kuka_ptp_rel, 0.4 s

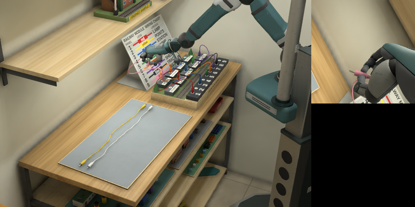R joints -38 34 106 -21 -17, 577 415 1044, 44 12 -89, 56 74 37, 1, tips 18 34 106, 19 56 108, 6 45 63. Torso joints 697. Base. Camera -1200 1541 2102, 71 -47 -52, -55 -84 0

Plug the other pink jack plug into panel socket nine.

PTP_REL {A1 7.24, A2 -7.91, A3 9.77, A4 -2.22, A5 -22.95}
GRIP(0.0)
